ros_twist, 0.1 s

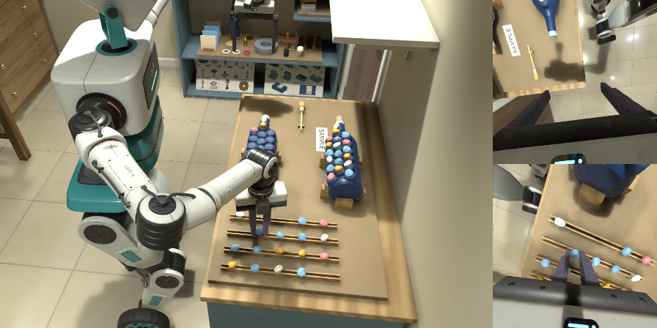R 430 -272 55, 0 0 -100, 99 13 0, 22. L 431 383 253, 0 0 -100, -99 12 0, 128. Base. Camera 385 -976 988, 1 72 -69, 100 -1 0

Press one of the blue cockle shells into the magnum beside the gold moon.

right_twist: {linear: {x: 0.011, y: 0.030, z: 0.171}, angular: {x: 0.00, y: 0.00, z: 0.18}}
right_gripper: {position: 0.000}
left_twist: {linear: {x: 0.000, y: 0.000, z: 0.000}, angular: {x: 0.00, y: 0.00, z: 0.00}}
left_gripper: {position: 0.128}
cmd_vel: {linear: {x: 0.000, y: 0.000}, angular: {z: 0.00}}
